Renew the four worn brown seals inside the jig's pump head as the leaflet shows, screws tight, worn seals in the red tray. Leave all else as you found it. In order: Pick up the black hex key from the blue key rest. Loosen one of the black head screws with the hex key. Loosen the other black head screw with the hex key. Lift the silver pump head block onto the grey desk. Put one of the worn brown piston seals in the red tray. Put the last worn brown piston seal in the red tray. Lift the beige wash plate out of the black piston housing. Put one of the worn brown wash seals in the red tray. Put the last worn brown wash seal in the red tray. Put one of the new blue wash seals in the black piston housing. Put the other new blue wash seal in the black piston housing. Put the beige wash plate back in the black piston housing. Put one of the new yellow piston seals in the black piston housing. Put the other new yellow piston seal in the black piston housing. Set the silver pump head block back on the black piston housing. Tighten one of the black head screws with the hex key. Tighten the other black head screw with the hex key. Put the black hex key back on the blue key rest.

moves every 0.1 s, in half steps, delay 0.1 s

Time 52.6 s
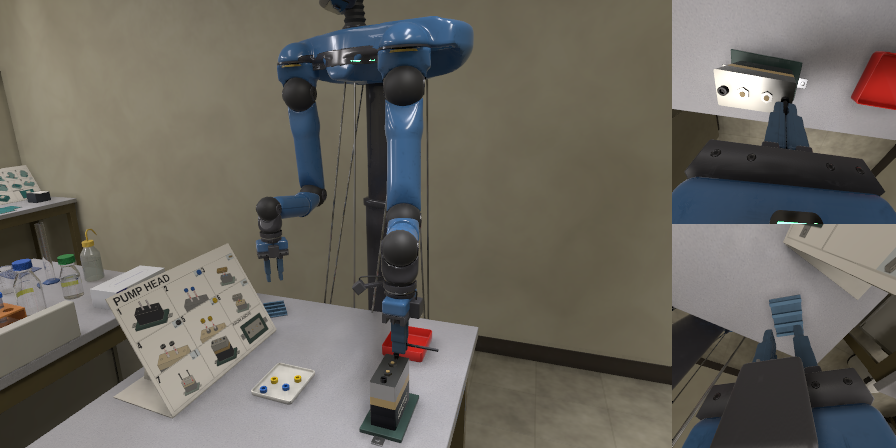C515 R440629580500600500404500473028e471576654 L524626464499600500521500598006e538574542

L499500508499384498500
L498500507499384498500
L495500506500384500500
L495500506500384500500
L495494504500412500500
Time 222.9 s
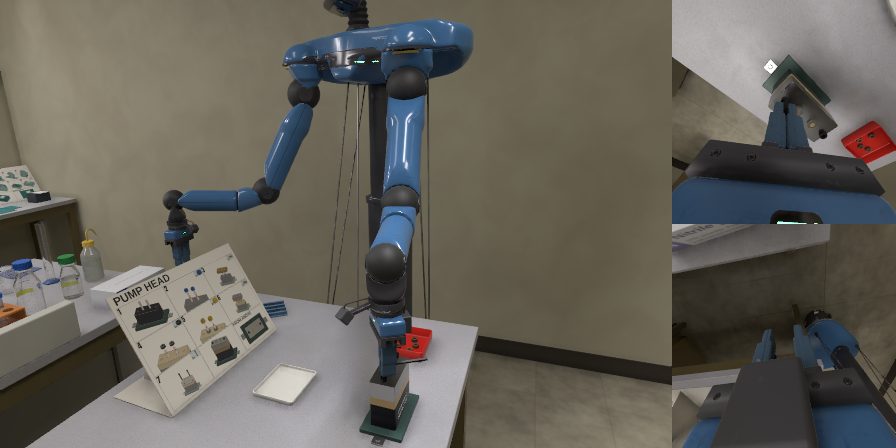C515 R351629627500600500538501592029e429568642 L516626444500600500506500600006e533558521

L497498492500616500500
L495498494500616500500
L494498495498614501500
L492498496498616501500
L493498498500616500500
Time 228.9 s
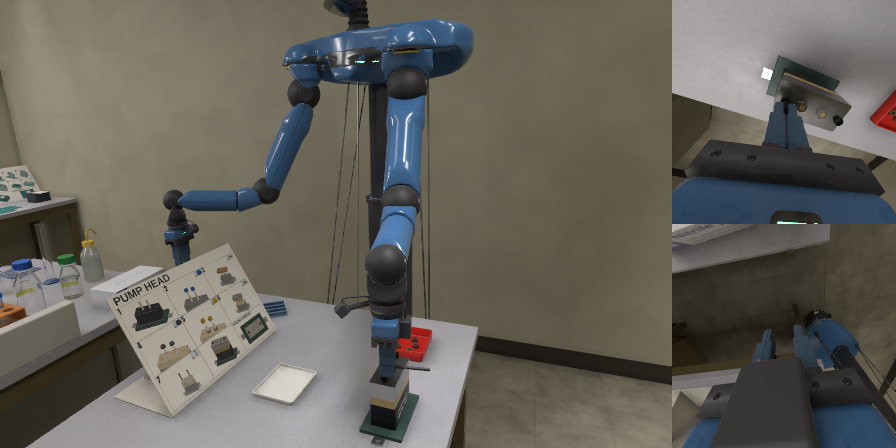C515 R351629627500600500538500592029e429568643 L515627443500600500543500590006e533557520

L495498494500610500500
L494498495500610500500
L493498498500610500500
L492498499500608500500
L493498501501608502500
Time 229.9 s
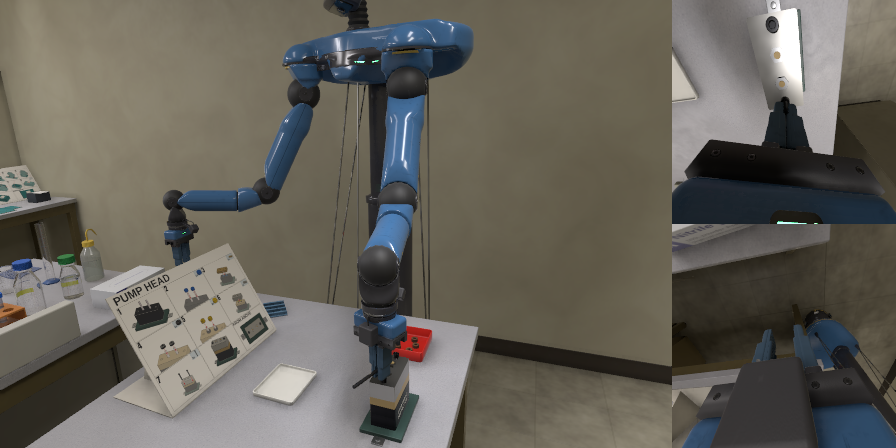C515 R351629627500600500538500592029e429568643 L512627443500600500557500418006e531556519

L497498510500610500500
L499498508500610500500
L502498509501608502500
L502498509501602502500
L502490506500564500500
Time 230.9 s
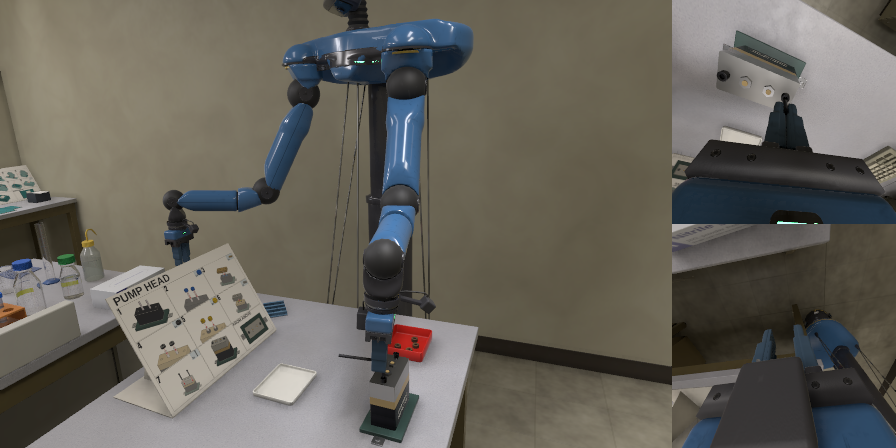C515 R351629627500600499538501592029e429568643 L511624444491600500498500400006e534558522

L502502493496404518500
L505504496494410515500
L503502498496444511500
L502504499
L500504500504498495500
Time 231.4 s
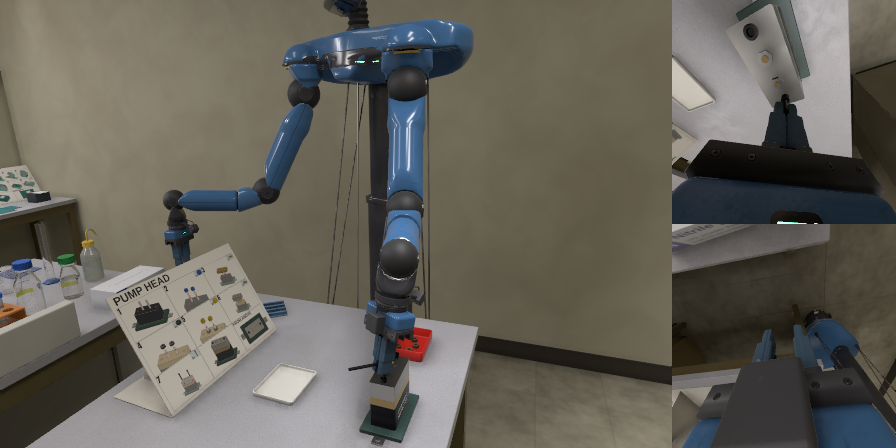C515 R351629627500600499538501592029e429568643 L512625443482598489556500417006e537563528

L500504500507500487500
L497506500514500479500
L496508498518500474500
L497504500512500480500
hold
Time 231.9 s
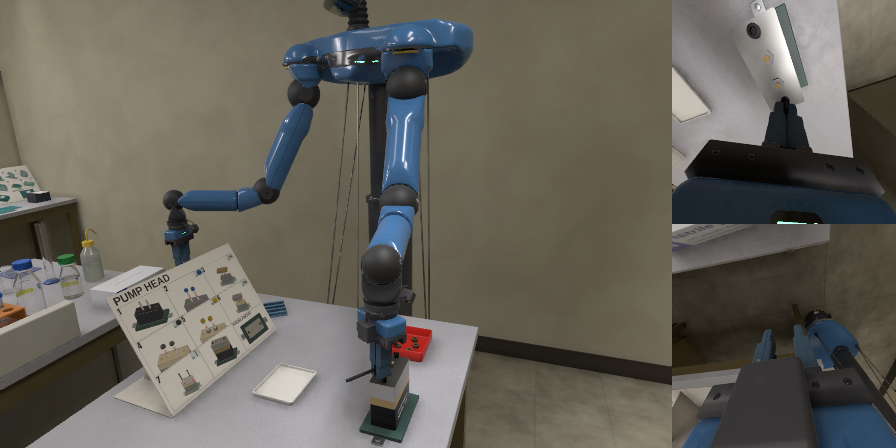C515 R351629627500600500538500592029e429568643 L512627443499600500556500417006e532557521

hold
hold
hold
L500500503500546500500
L498500507500590500500
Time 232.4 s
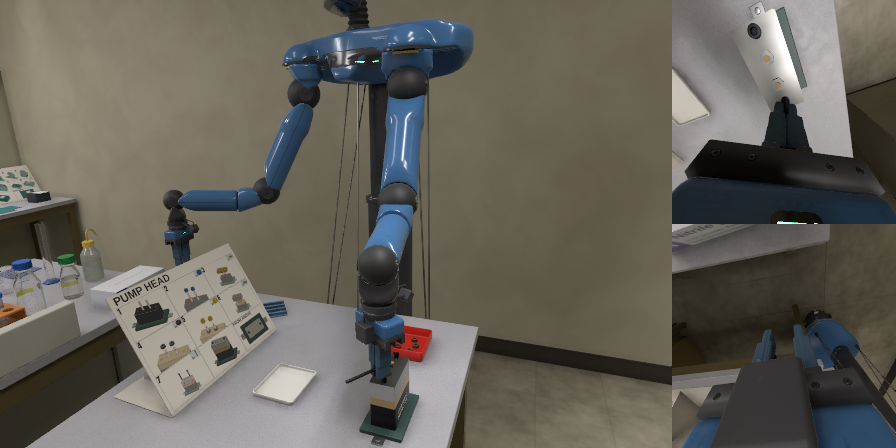C515 R351629627500600500538500592029e429568643 L511627443500600500544500410006e531556520

L499500508500604500500
L499500508500602500500
L501500507500592500500
L502500506500580500500
L502500506500562500500
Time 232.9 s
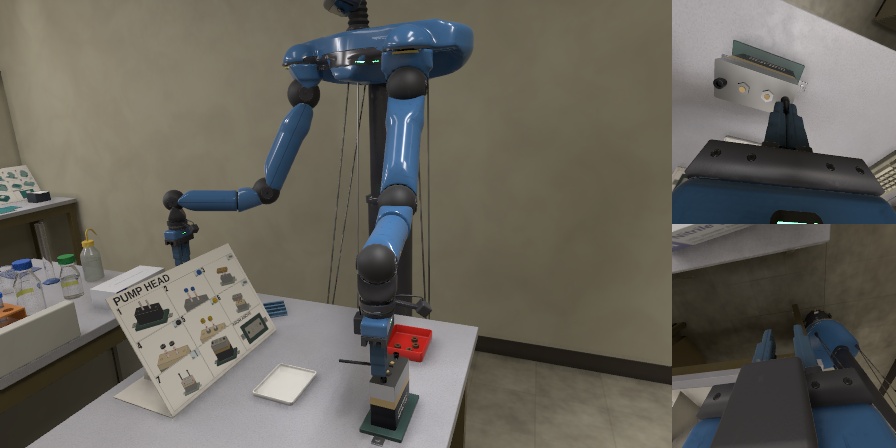C515 R351629627500600500538500592029e429568642 L511627445500600500460500409006e531558521

L502500503500546500500
L502500503500528500500
hold
hold
L500498500498480501500
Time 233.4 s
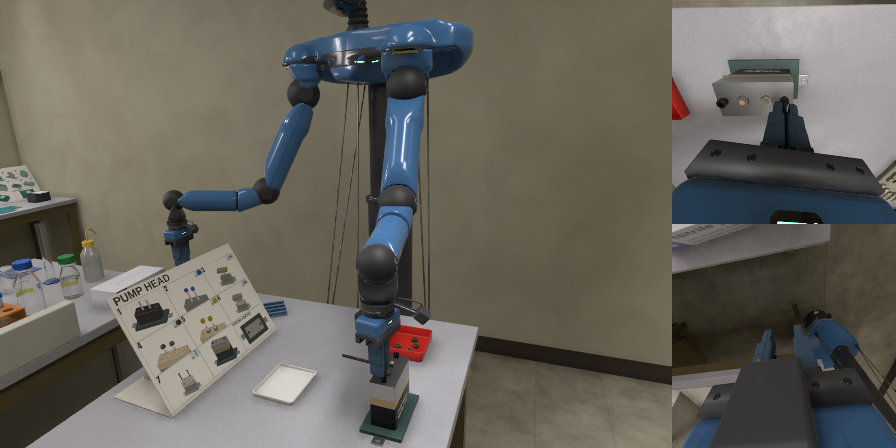C515 R351629627500600500538500592029e429568643 L512627445500600501443501418008e532558521

L500494500498458501500
L500484500498470501500
L500470500500488500500
L501458504498484501500
L503452508495466504500
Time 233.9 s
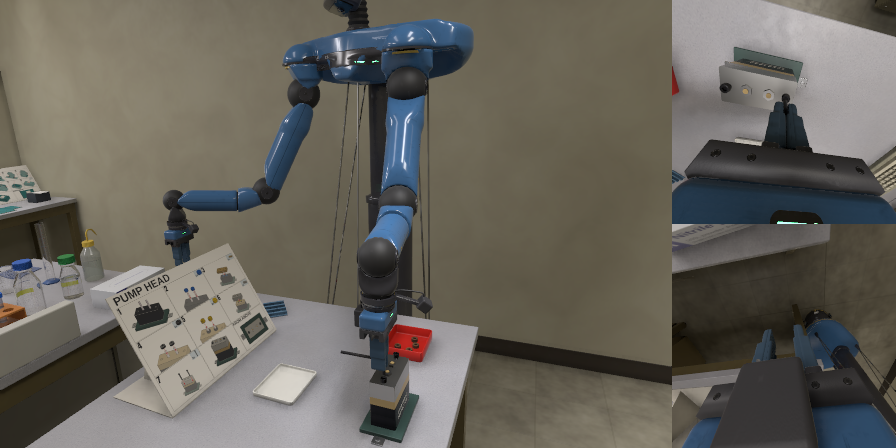C515 R351629627500600500538500592029e429568643 L512621445499600500465499406006e532559523

L508464514492438506500
L512480519491414507500
L516494523489400509500
L516500523487396510500
L517502525487394510500
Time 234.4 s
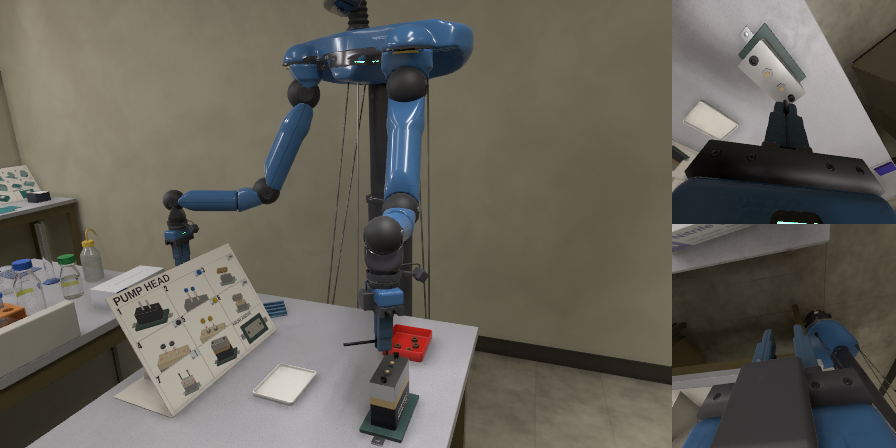C515 R351629627500600500538500592029e429568643 L515616450497599488543490410006e536567535

L517504525487394510500
L517504525487394510500
L517504525489394511500
L520504525486392511500
L520502525487394510500
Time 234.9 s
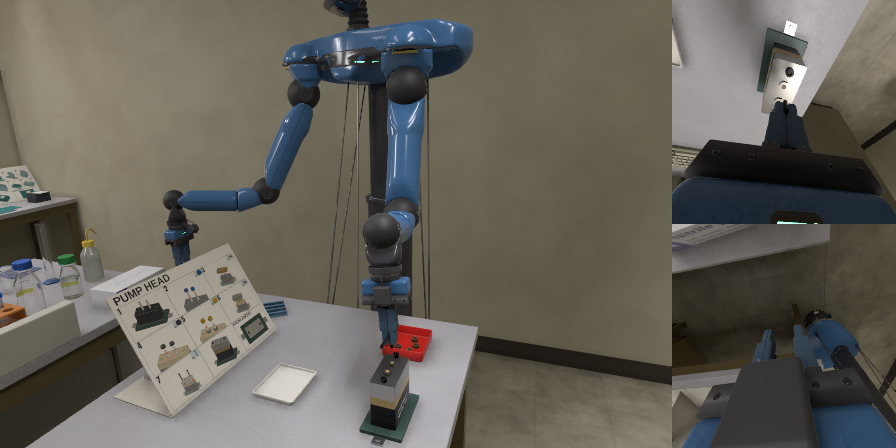C515 R351629627500600500538500592029e429568643 L520617457507597476599491491006e537572547

L517502525487400510500
L516504523489410509500
L511502517492434506500
L507502512495460504500
L505500506498480501500
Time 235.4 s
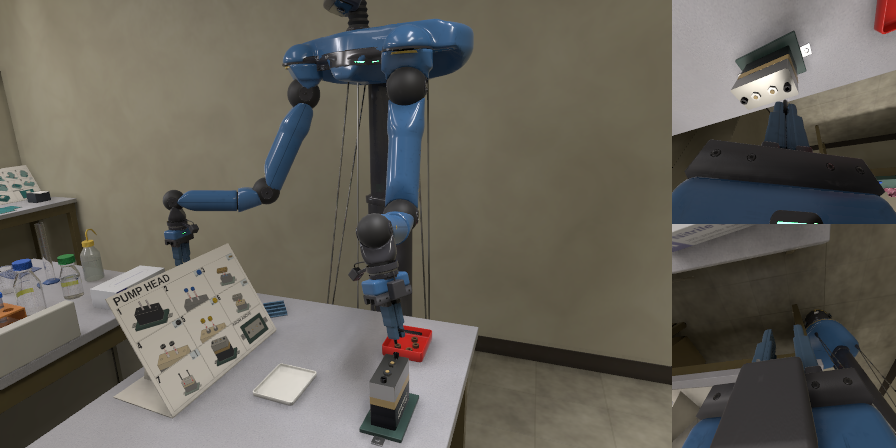C515 R351629627500600500538500592029e429568643 L523618463518596476581499559006e538573552

hold
hold
hold
L500510500
L499520498
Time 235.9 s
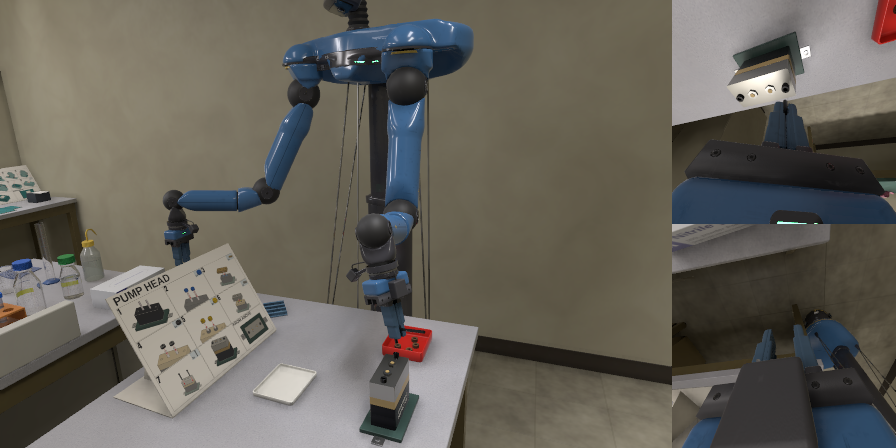C515 R351629627500600500538501592029e429568643 L523618463518596477579499561006e538573552

L499524498498500501500
L500522500
L501516502
L500508500
L500504500
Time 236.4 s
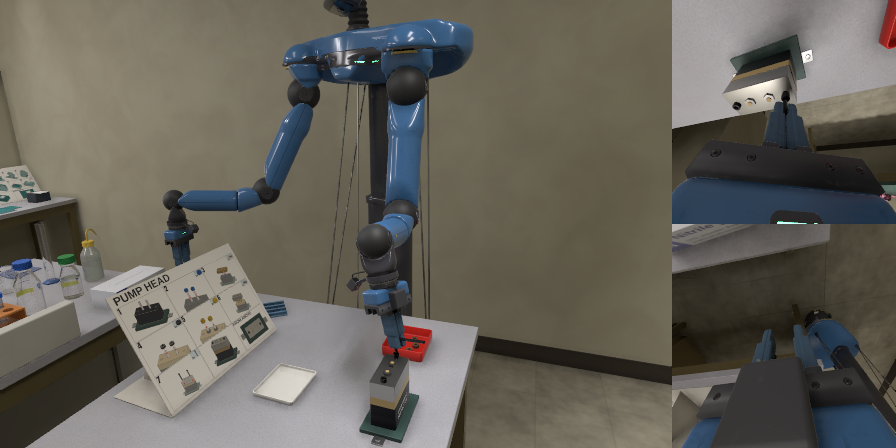C515 R351629627500600500538500592029e429568643 L523624463518596476579500561006e538574552

L498504501
hold
L500502503501500502500
L500502500505500504500
L499502498511500507500
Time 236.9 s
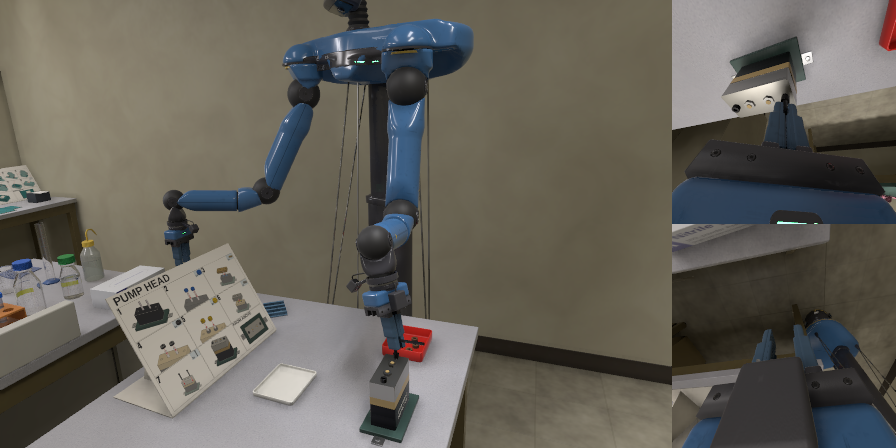C515 R351629627500600499538501592029e429568643 L523624463517596478579500561006e538573552

L500502497517500512500
L502504496522500518500
L503506498525496519500
L503506498522488518500
L502504499514478512500
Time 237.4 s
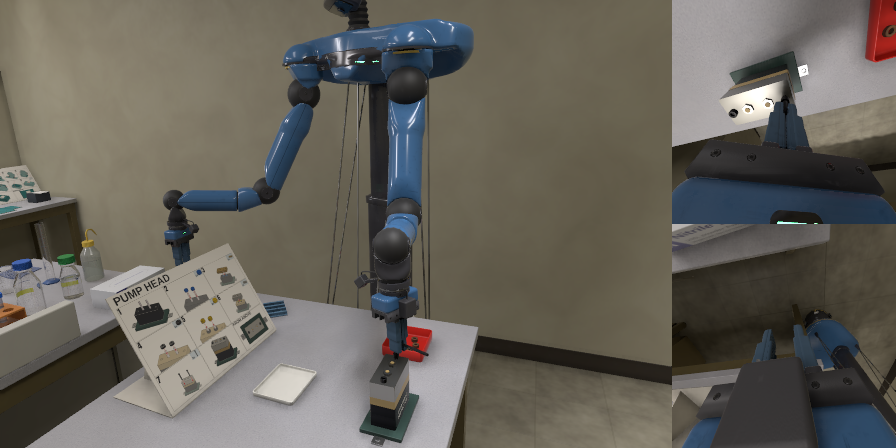C515 R351629627500600500538500592029e429568642 L524626462501600498577500564006e539570542

L503500500504474505500
L500500500497482500500
L500500500499492498500
hold
hold
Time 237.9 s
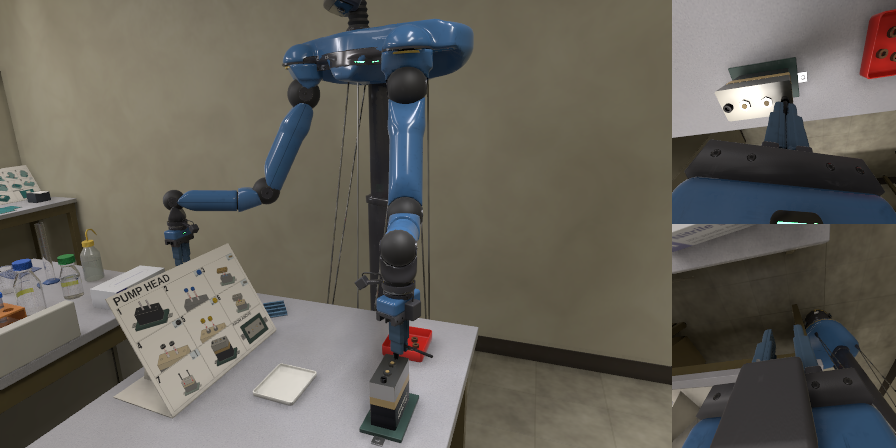C515 R351629627500600499538501592029e429568643 L524626463500600500568500573006e539570541

L496500498498546501500
L495500496498596501500
L492500496500614500500
L492500499500616500500
L491500502500616500500
